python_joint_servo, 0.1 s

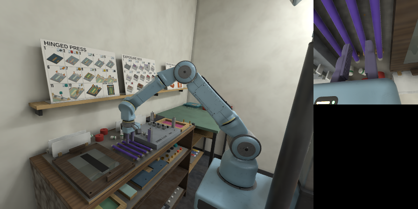R joints -17 39 7 92 -21 58 10, 574 199 887, -1 0 -100, 0 100 0, 24. Torso joints 459. Base. Camera 63 704 1254, 54 -81 -21, -82 -57 6
arm.servo_j([-0.291, 0.678, 0.118, 1.613, -0.365, 1.010, 0.175])
arm.gripper.move(0.024)
torso.move(0.459)
base.move(0.000, 0.000, 0.000)

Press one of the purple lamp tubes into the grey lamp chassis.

arm.servo_j([-0.292, 0.688, 0.116, 1.608, -0.365, 1.000, 0.179])
